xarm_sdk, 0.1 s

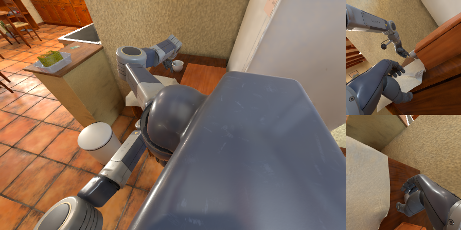R 285 -832 76, -19 -24 -95, 77 -64 1, 36, tips 15 22 124, 21 72 125, 4 72 125, -12 73 122, -28 75 109. L 239 -527 49, 11 -61 -79, -14 78 -61, 60, tips 15 -9 124, 21 -84 125, 4 -84 125, -13 -85 121, -28 -87 109. Camera 53 -79 535, 17 -62 -76, -96 -27 0
right.set_servo_cartesian([285.1, -832.5, 76.4, 179.6, 18.0, 50.1])
right.set_gripper_position(315)
right.move_thumb(15.0, 21.5, 124.2)
right.move_index(20.9, 71.9, 125.4)
right.move_middle(3.8, 72.3, 125.2)
right.move_ring(-12.3, 73.2, 122.0)
right.move_little(-27.6, 74.7, 109.4)
left.set_servo_cartesian([238.9, -526.8, 48.5, -142.1, 0.1, -169.9])
left.set_gripper_position(532)
left.move_thumb(15.4, -9.0, 124.2)
left.move_index(21.1, -84.2, 125.4)
left.move_middle(3.7, -84.1, 125.5)
left.move_ring(-12.8, -85.0, 121.4)
left.move_little(-27.8, -86.5, 109.3)

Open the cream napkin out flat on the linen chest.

right.set_servo_cartesian([312.3, -822.2, 71.6, 179.2, 15.5, 47.0])
right.set_gripper_position(318)
right.move_thumb(15.1, 21.2, 124.3)
right.move_index(20.8, 72.7, 125.9)
right.move_middle(3.9, 72.1, 125.7)
right.move_ring(-12.3, 73.1, 122.0)
right.move_little(-27.3, 75.1, 109.6)
left.set_servo_cartesian([245.3, -535.1, 34.7, -143.0, -0.2, -169.9])
left.set_gripper_position(534)
left.move_thumb(15.1, -8.6, 123.9)
left.move_index(21.1, -84.7, 125.0)
left.move_middle(4.5, -83.8, 124.8)
left.move_little(-28.4, -86.2, 109.5)
